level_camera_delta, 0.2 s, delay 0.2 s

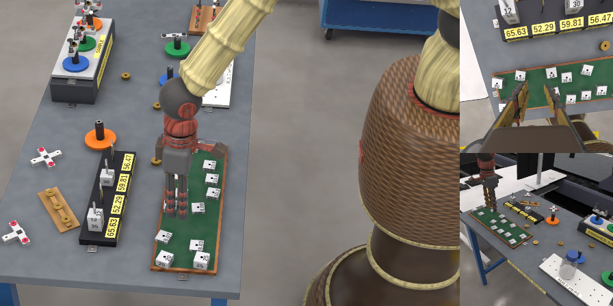R -57 1153 1138, -1 100 0, 16 0 99, 37. Camera 1231, 3 66 75, 100 -4 0

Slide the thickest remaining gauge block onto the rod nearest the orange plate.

R539504419499506500500
